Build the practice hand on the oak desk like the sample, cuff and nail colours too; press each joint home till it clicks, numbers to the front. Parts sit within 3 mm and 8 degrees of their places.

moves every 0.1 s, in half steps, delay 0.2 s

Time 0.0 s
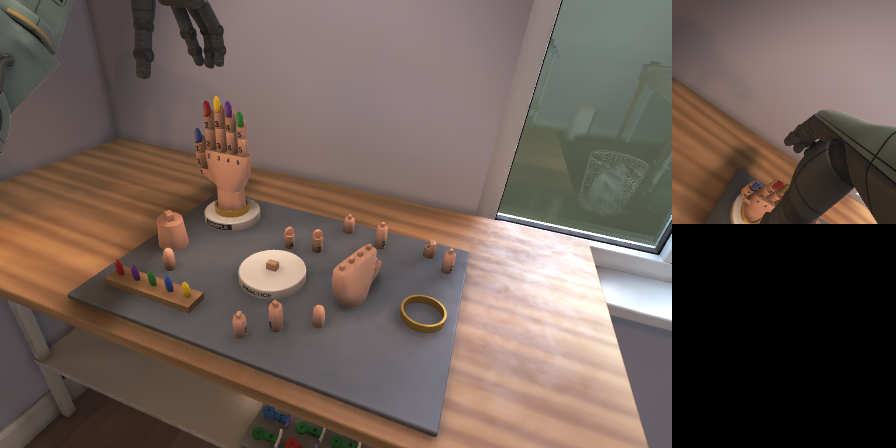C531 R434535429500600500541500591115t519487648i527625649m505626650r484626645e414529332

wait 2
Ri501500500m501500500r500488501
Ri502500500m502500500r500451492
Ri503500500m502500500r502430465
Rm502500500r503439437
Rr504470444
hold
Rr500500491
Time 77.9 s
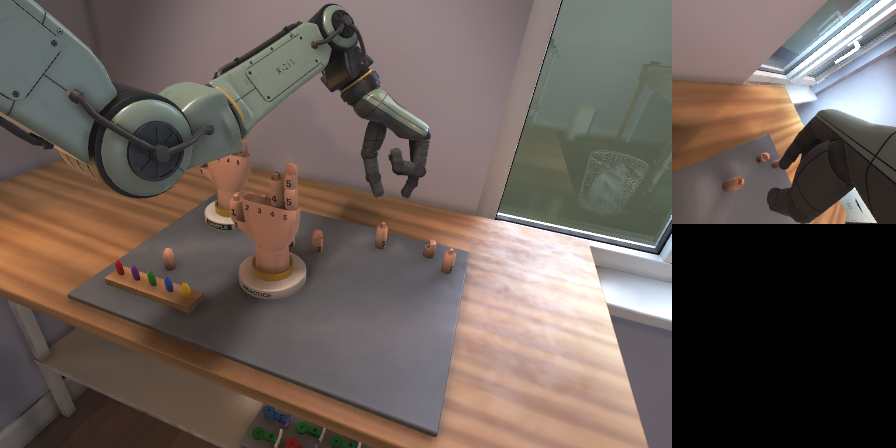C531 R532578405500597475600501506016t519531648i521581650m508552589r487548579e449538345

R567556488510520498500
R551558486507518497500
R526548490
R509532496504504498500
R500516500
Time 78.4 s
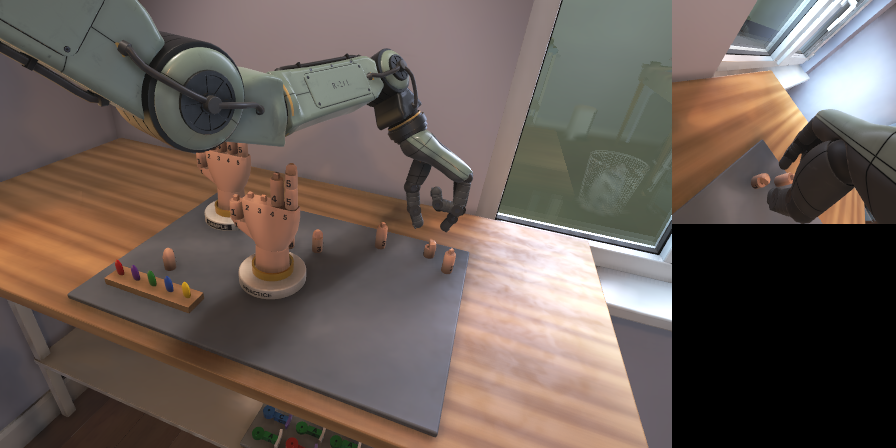C531 R549593402496598482599501487016t519531648i521581650m508552589r487548579e463527349

hold
hold
R498502501
hold
hold
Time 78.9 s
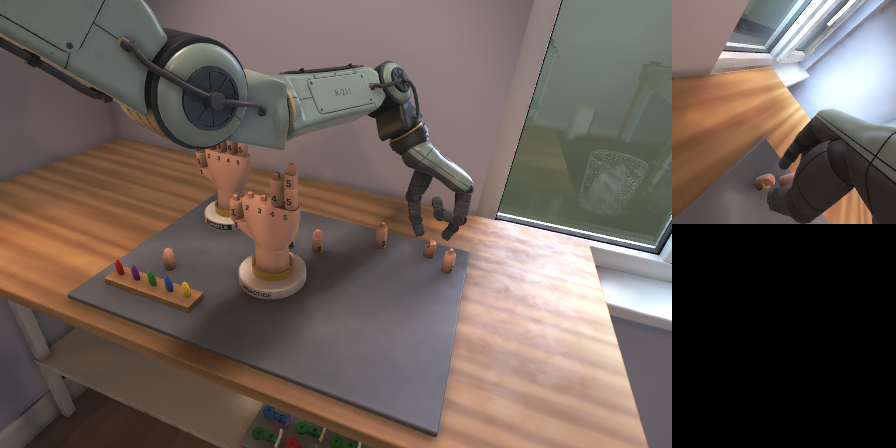C531 R550596402497599483599501486016t519531648i521581650m508552589r487548579e464526349

R500506500499500498500
R500518500
R501528502
R501532502499500498500
R500530500
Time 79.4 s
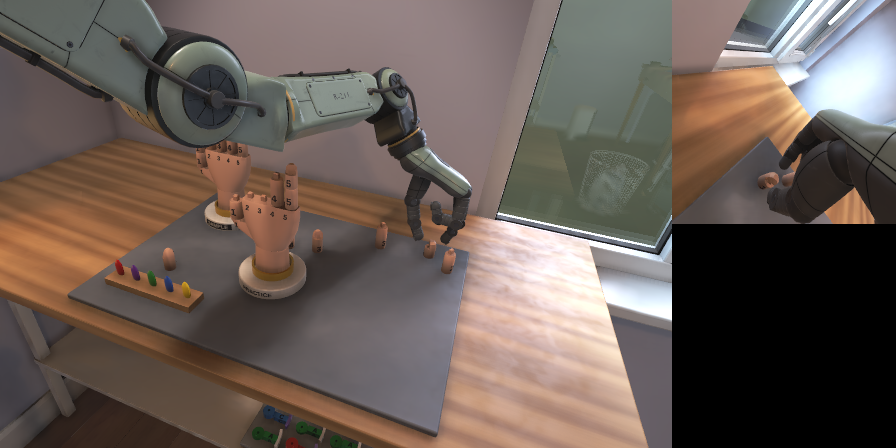C531 R550599402497598483599500486016t519531648i521581650m508552589r487548579e463526349

R499524498
R500512500
hold
hold
hold
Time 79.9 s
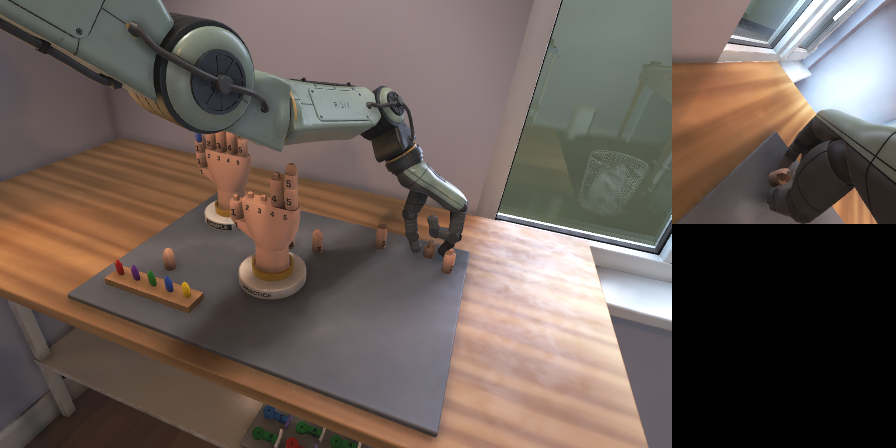C531 R550605402498598482599499486016t519531648i521581650m508552589r487548579e465523351

Rt501503500i500496500
Rt500504500i500495500
Ri500495500
Rt500503501i500495500
Rt500503501i500495500
Rt500503500i500495500
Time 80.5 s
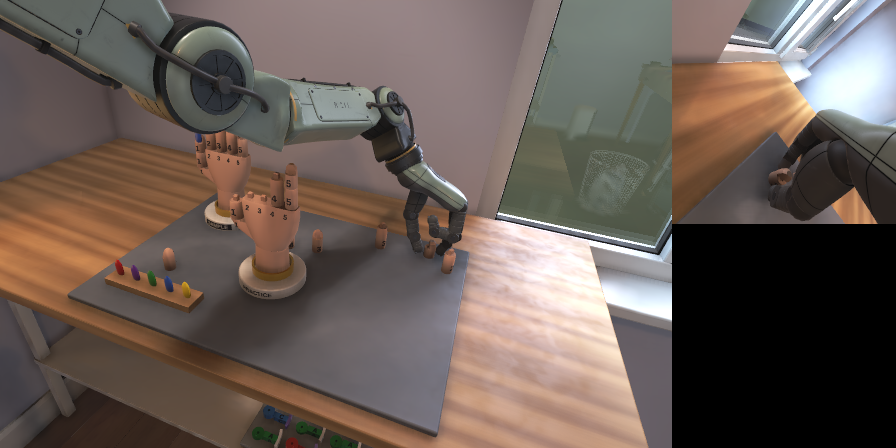C531 R550605402498598483599499486010t519535648i521576650m508552589r487548579e465523351

Ri500499500
Rt501506498i501494498
Rt501513497i502488496m500500497r500500497
Rt502518494i503482493m500500496r500500496
R500492500i503483494
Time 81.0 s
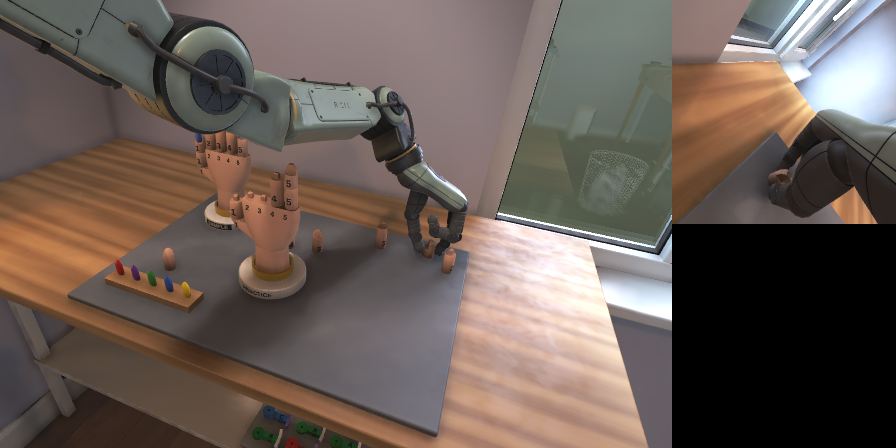C531 R550605402498598483599499486006t519537649i521573650m508552589r487548579e465523351

R500480500i503482494m500500496r500500497
R489462505t501517495i503483494m500500496r500500497
R474446510r500500497
R457442511m500500496r500501497
R440444509r500501497
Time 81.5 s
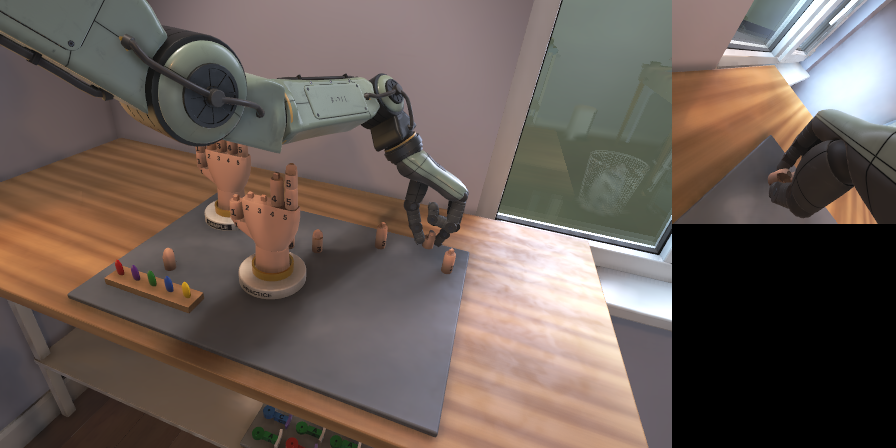C531 R549600403498598483599499486005t520539648i521572650m508553584r487548574e463526350

R432448508t502517495m500500496r500501497
R425450505
R414450499m500500497r500501498
R405452494498498501500
R413458491498484501500m500501498r500501498
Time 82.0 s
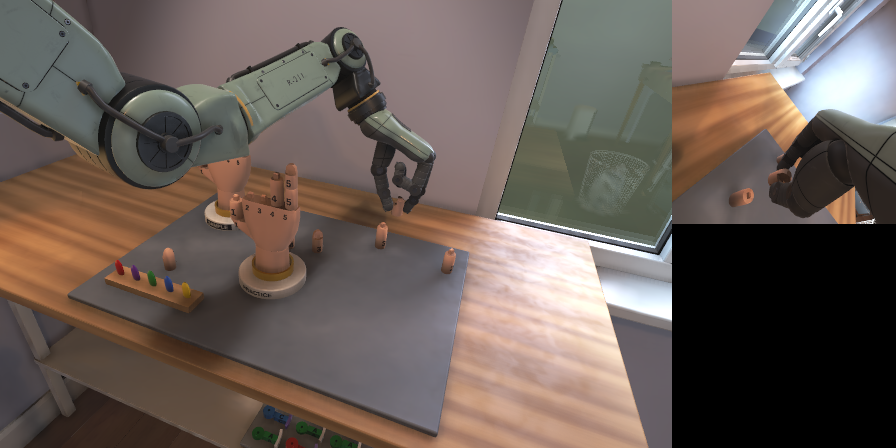C531 R530583405499599483599499486005t519539648i522572650m508553578r487550569e452536346

R423466488499470503500
R429472488497464503500
R428474486497456503500
R424474481498446501500
R421474480500442500500
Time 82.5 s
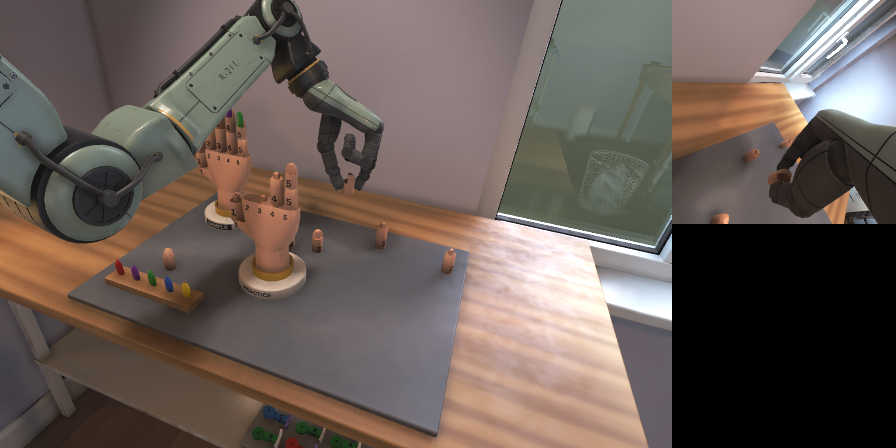C531 R508573402503598483600499510005t519539648i522572650m508554576r487551567e438547337

R414474475499436503500
R407474469499426503500
R401476465500422500500
R397482460500424500500
R404490461499434503500
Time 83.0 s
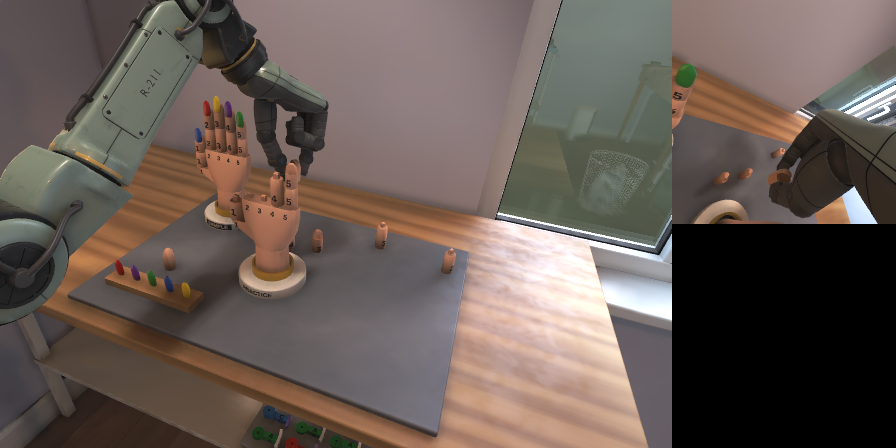C531 R485565395513598487575499566005t519539648i522572650m508554576r487551567e426557319

R428504471499454503500
R457516482499472503500
R481526491
R495524498
R500514500
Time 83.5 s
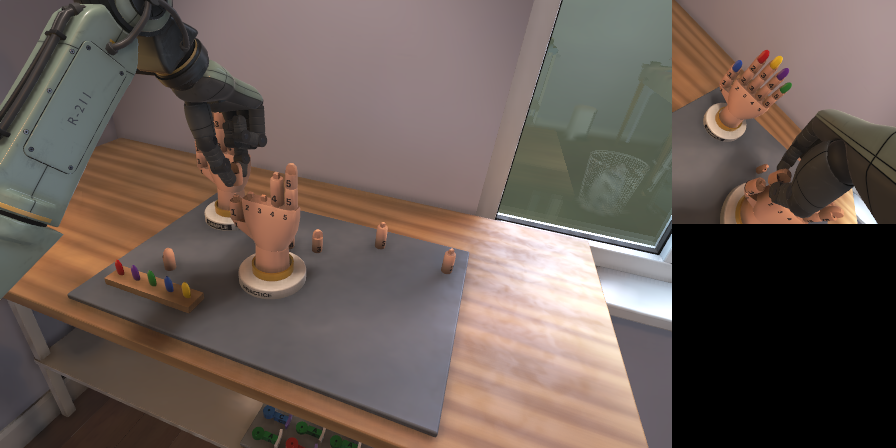C531 R465565388518598494538499593005t519539648i522572650m508554576r487551567e417561302

R500504500
hold
hold
R500500500503496501500
R500502500504486500500
R502504499505484498500
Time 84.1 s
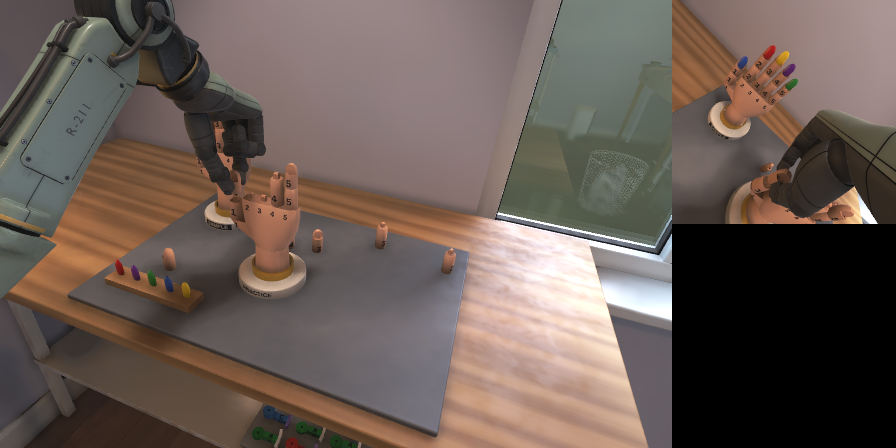C531 R465568388517598494538499593005t519539648i522572650m508554576r487551567e416562300

R502506499
R500508500502498499500
R500510500
R500510500
R500510500
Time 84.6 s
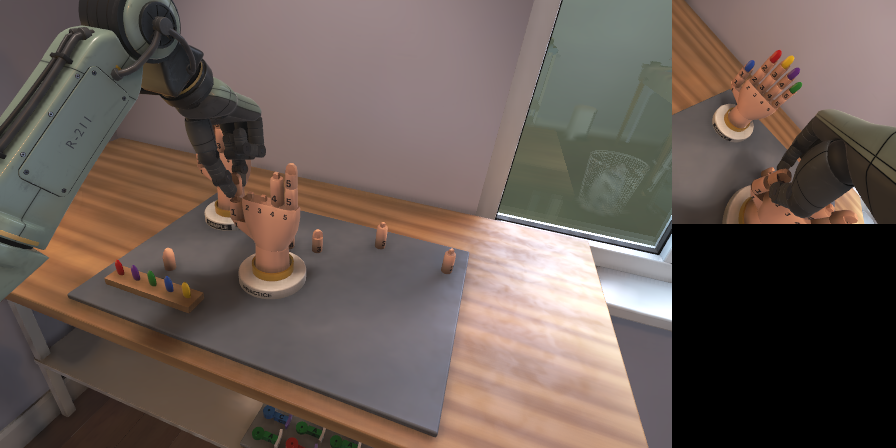C531 R465569388518598499530496595005t519539648i522572650m508554576r487551567e414562297

R500510500t503517495r500501500
R500512500
R500516500
R500518500
R500516500
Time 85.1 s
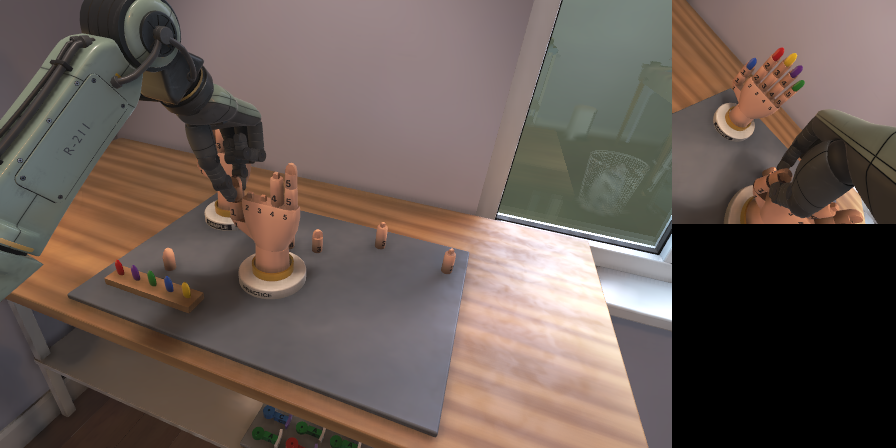C531 R465571388518598499530496595005t519539648i522572650m508554576r487551567e414562296

hold
hold
Rt505522493i504478492
R502508499501496502500t505524492i504476491
R501506497503494503500
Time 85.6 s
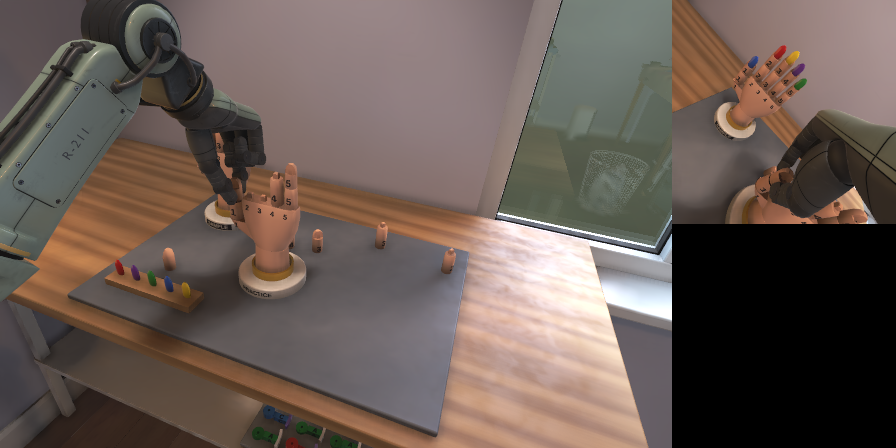C531 R465572388518598499530495595005t519539648i522572650m508554576r487552567e413562295

R499510498
R499514498
R500516500
R500518500
hold
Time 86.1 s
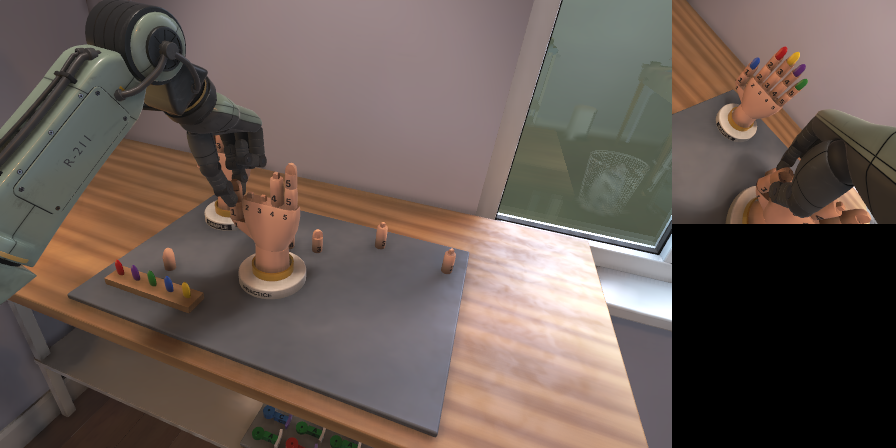C531 R465573388517598502527494596005t520539648i522571650m508554576r487552567e413562294

hold
R500508500t504520493i503479492
R499502498t502509498i501491498
R500502500t500499500i501500500
R500500500i500501500
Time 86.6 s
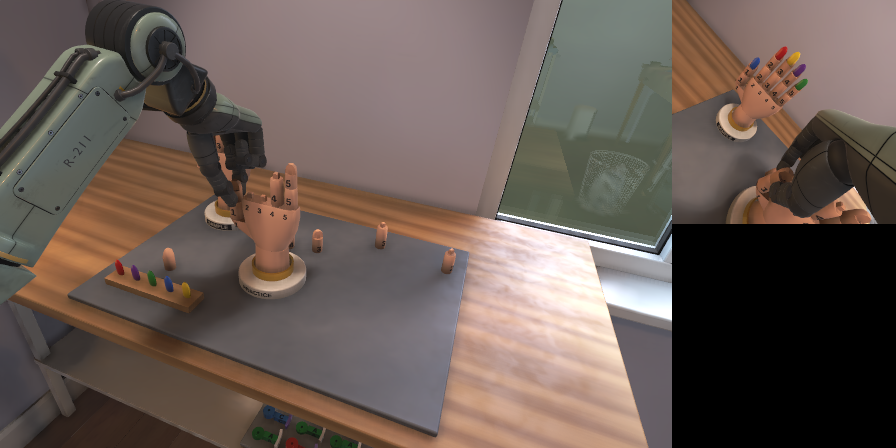C531 R465573388517599501527494596005t520539648i522571650m508554576r487552567e413562294

R499488498
R500472500t500499500i499500500
R503444501499496498500t500498500i500501500
R506424504497492499500t500494500i499506499m500500502r500499502
R523428507497484497500t500496500m500499506r500499506
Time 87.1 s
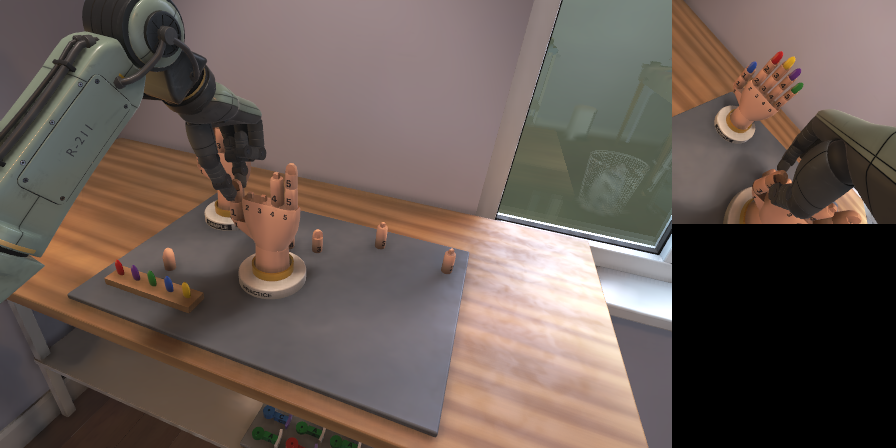C531 R465568388517599501527494596008t519537648i521574650m508554576r487552567e414562296

R545440513496476495500i499505500m500499505r500499506
R573460522496466495500m500499508r500499506
R599480526496456491500m500500505r500499506
R613502524497450488500m500501505r500498505
R616518521497446488500m500500503r500499504
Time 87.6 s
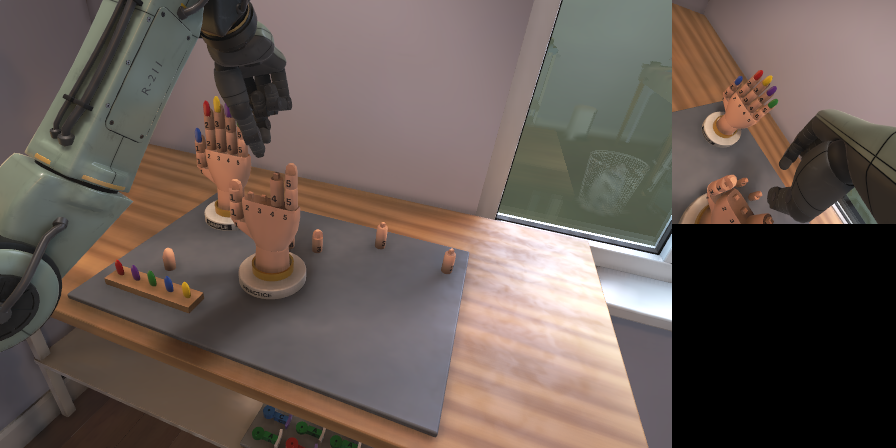C531 R478552392521598503503497600015t519532648i520581650m508552583r487550574e428558312

R610528517500450489500m500500503
R604534513501454488500m500500503
R600540508502462490500
R596544504503470492500
R595548502501476493500
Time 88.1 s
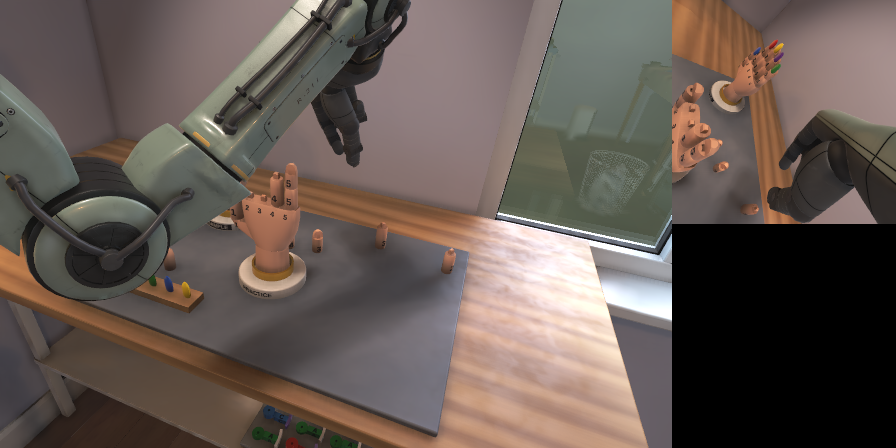C531 R510559397528595513456500590015t519532648i520581650m508552588r487549579e451549321

R593552498500488496500
R590556495
R584558491
R576556488
R570556484
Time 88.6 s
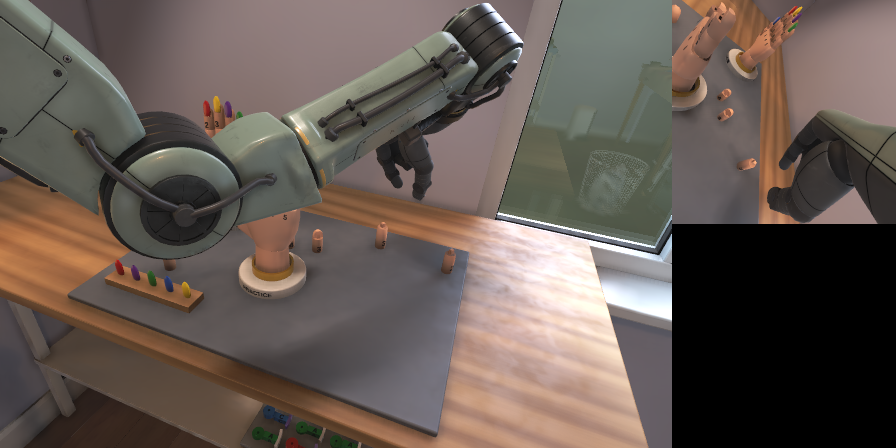C531 R536573396528594518444501583015t519532648i520580650m508553589r487549579e467539323

R562556481
R554558478
R538550483
R519538489
R505524498
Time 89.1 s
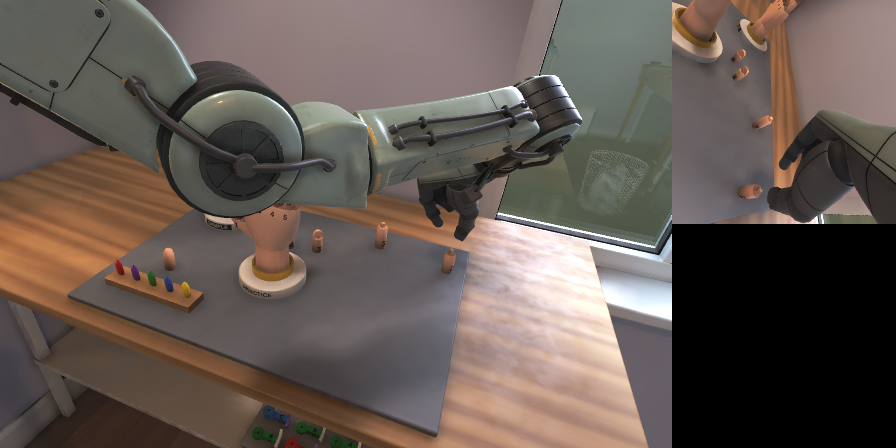C531 R554588391528594518444501583015t519532648i520580650m508553589r487549579e480529323

hold
R498502501
hold
hold
R500508500502498499500
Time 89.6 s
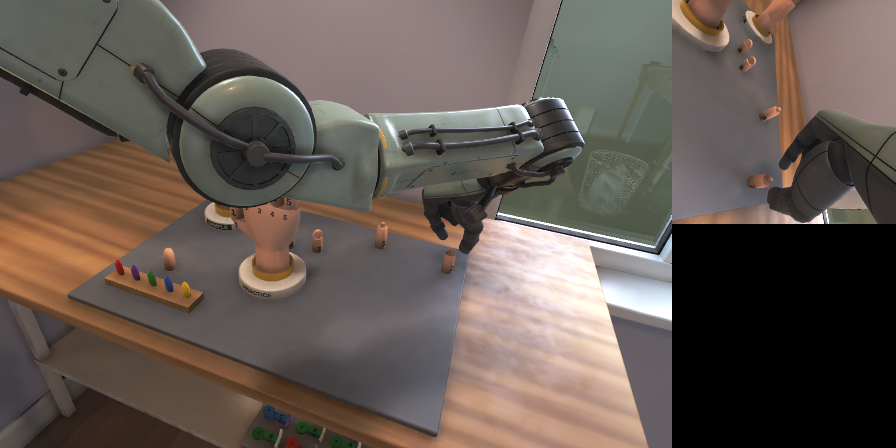C531 R555592390529594518444501583015t519532648i520580650m508553589r487549579e482527323

R501518502
R501528502
R501530502
R500526500500498500500
R499518498
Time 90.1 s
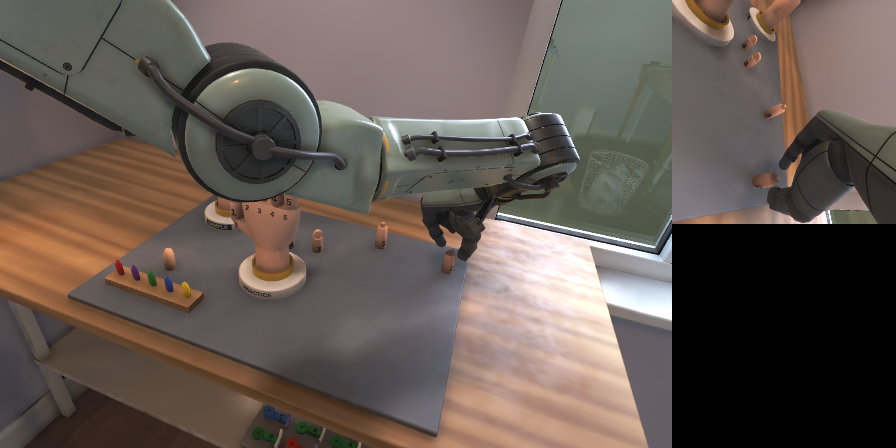C531 R555597390529594519444501583015t519532648i520580650m508553589r487549579e483525323

hold
R500500500
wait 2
Rt500502500i500496500
Rt500504500i500495500
Ri500495500
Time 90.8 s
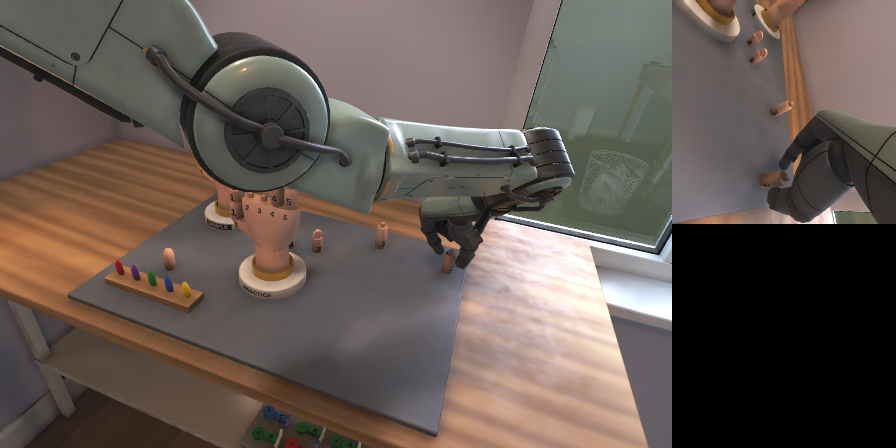C531 R555600390529594519443501582015t519532648i520580650m508553589r487549579e484524323

Rt500503501i500494500
Rt500503500i501494500
Rt500503500i501494500
Rt500501500i500498500
Rt501508498i501492497m500500499r500500499
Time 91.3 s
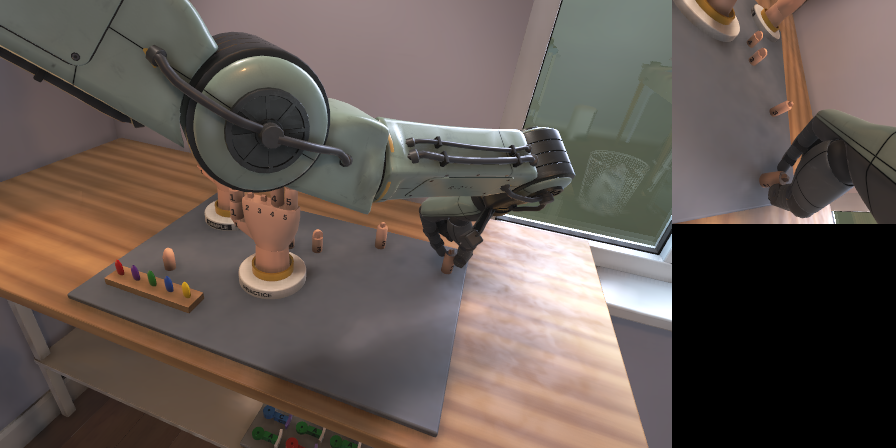C531 R555600390529594519443501582007t519536649i521573651m508553589r487549579e484524323

Rt502517495i503484494m500500496r500500496
Rt503523492i504479491
R500494500t502522493i503480492m500500496r500500496
R500484500m500500496r500500497
R496466502m500500496r500500497
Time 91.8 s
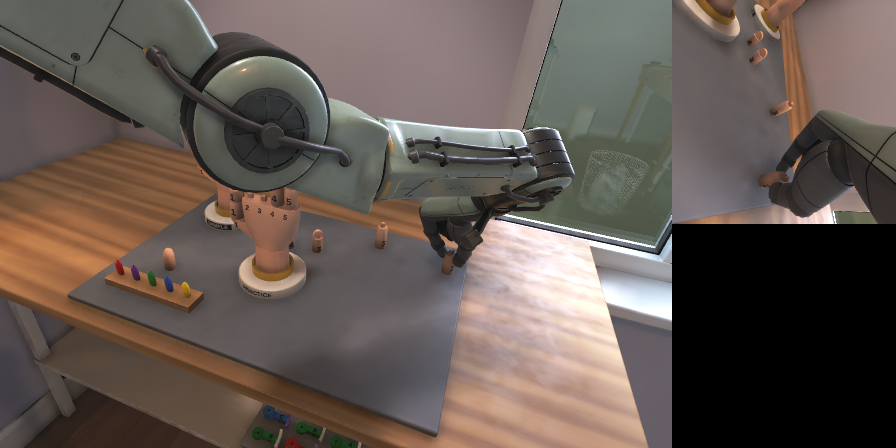C531 R555600390529594519443501582004t520538648i522571650m508553586r487549576e484524323

R488444503m500500496r500501497
R476436506
R464438507t503521493m500500496r500501497
R456444509501500502500
R448446510m500500497r500501497
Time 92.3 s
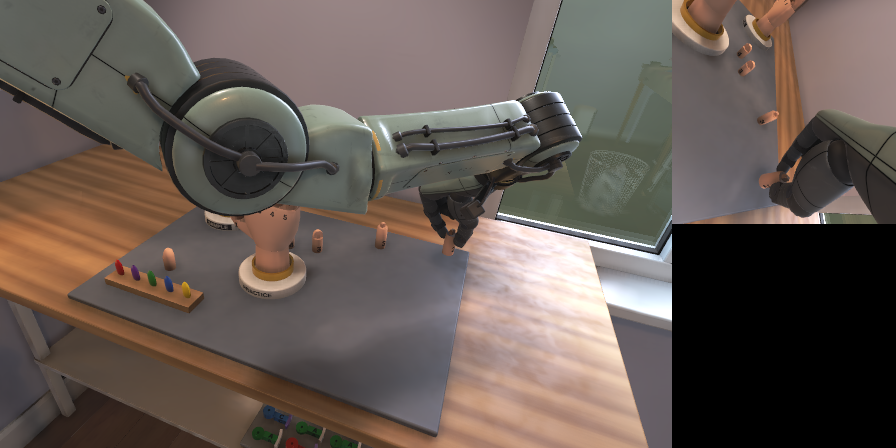C531 R553589391529594519443501582004t519538648i521570650m508553581r487550572e479529322

R435448511m500501497
R423450514
R418454512500506500500r500501499
R414460509500512500500
R414464508499518503500
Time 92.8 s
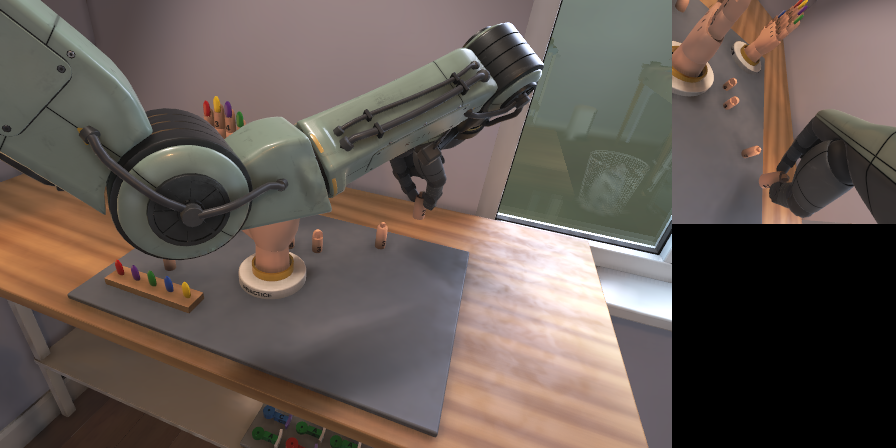C531 R537573394529594520443500582005t519539648i521571650m508554576r487551568e468539321

R414468508499528503500
R415470505501536502500
R411472502500542500500
R403472497498550501500
R396472493501556502500
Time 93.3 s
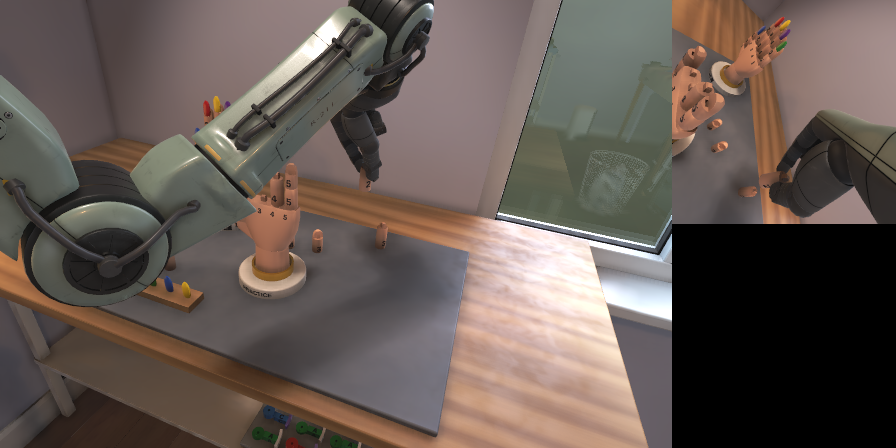C531 R513563396532594513463500593005t519539648i521571650m508554575r487552568e449550319

R398474486501556502500
R402478480500554500500
R406488471500548500500
R419498466500540500500
R445510470498528501500
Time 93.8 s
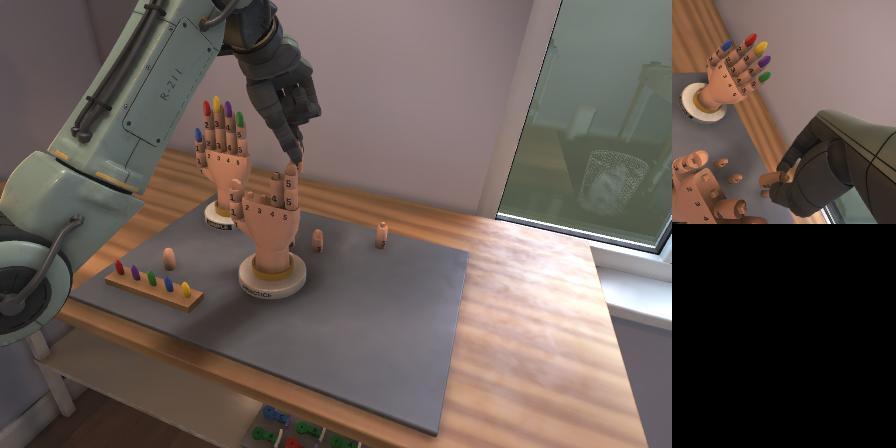C531 R485556392534594495514500599005t519539648i521571650m508554575r487552568e428558314

R470522481498518501500
R488530492
R497526499499502503500
R500516500
hold
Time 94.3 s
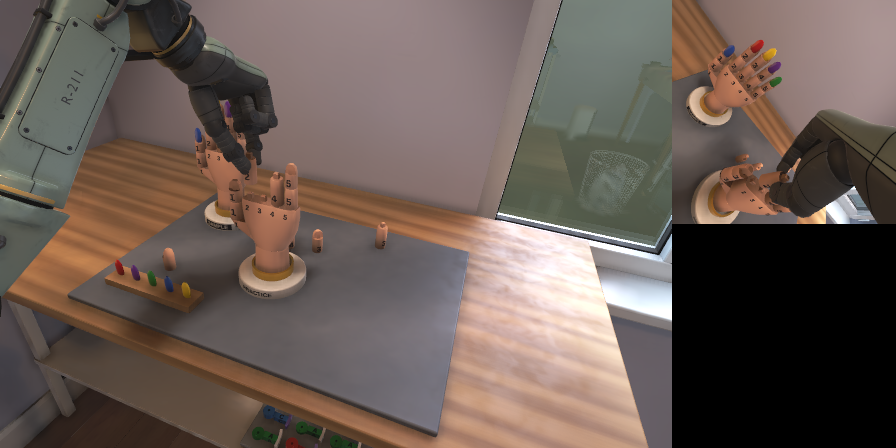C531 R472559386533594487538499593005t519539648i521571650m508554575r487552568e418561305

R500500500
hold
hold
R498502501501504497500
R496502502503508497500t504521493
R496506502502506499500
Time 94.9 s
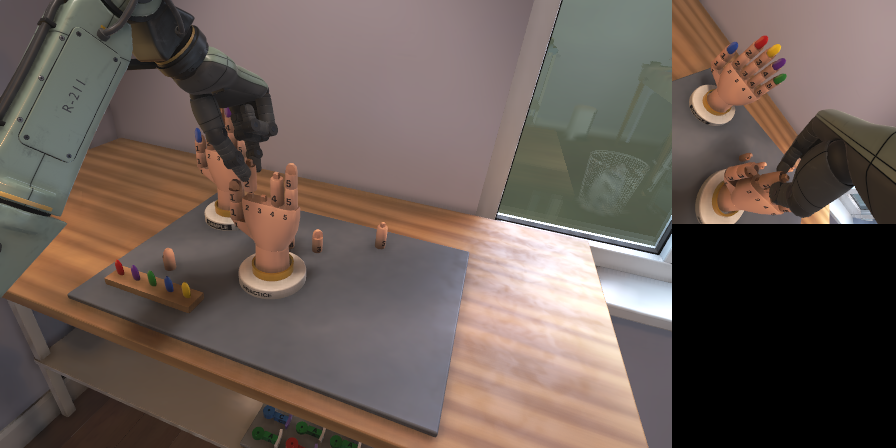C531 R471561385532594487538500592005t519539648i521571650m508554575r487552568e417561304

R499508498
R500510500
R500510500
R500510500t503518494i503483494
R500510500t503515495i503485495
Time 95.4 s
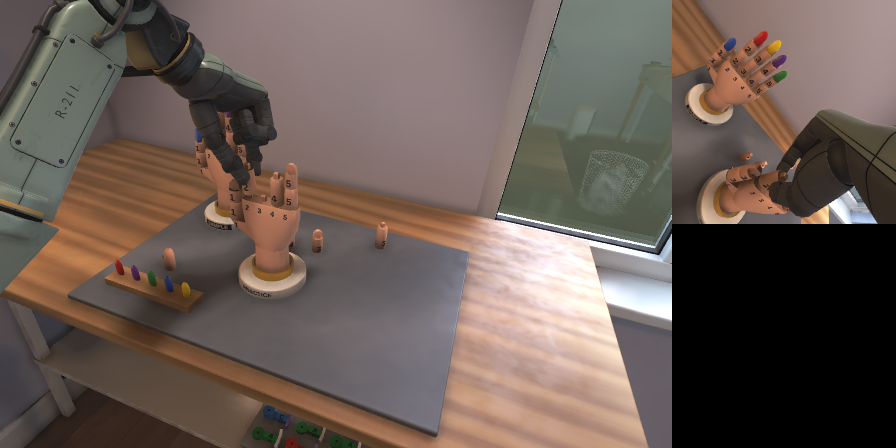C531 R471563386532594487542499591004t520539648i521570650m508554575r487552568e416561303

R499512498t503518495i503483494
R500516500t503520494i503481493
R500516500i503480493
R500516500t504521493
hold
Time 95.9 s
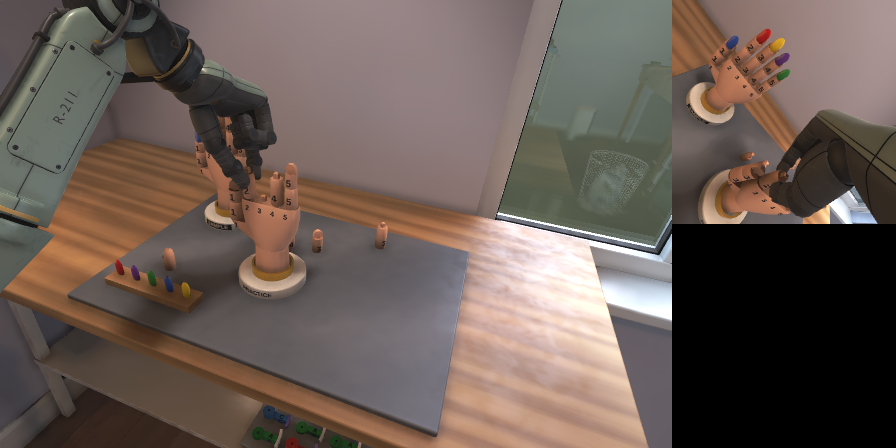C531 R471565386532594487542498591004t519539648i521570650m508554575r487552568e416561302

hold
R500512500t505519494i503481493
R500506500t502509498i501490497
R499500498t500499500i500500501
R498500501i500501500
R500498500
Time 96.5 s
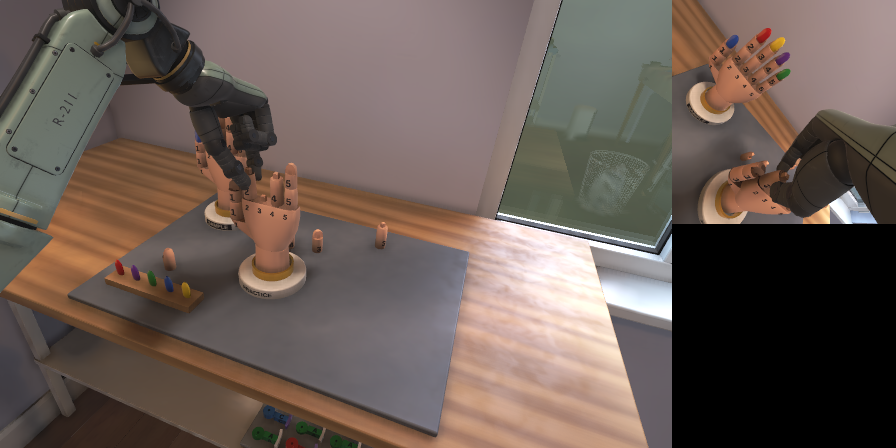C531 R471565386532594487542498591004t519539648i521571650m508554575r487552568e415561301

R500486500t501500500i500500499
R500470500t501499500i500501500
R501456502t500495500i499506500m500500502r500499501
R507454506500498500500t500493500i499508500m500499506r500498506
R528468518501490502500t500495500m500499505
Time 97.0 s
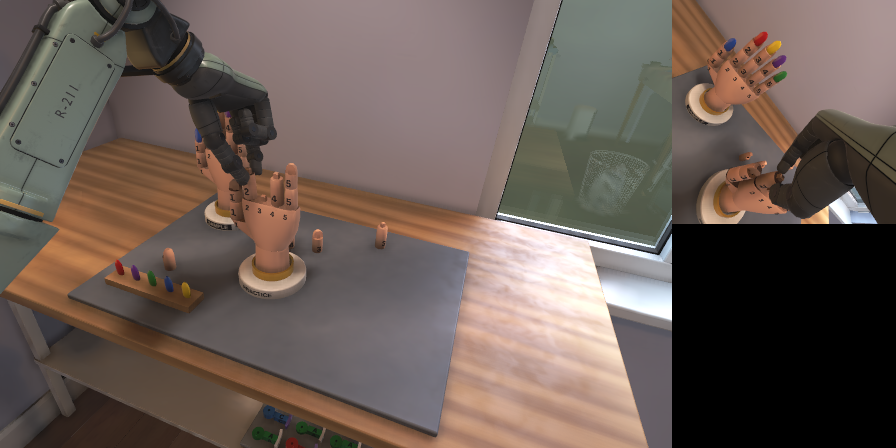C531 R471561386532594487541499591007t519537648i521573650m508554575r487552568e417561304

R550490533500482504500m500499508r500499507
R576512547501470506500m500501505r500499506
R592528555501460506500m499502505r500499506
R595536552501456508500m500500503
R590540545501454508500m500500503
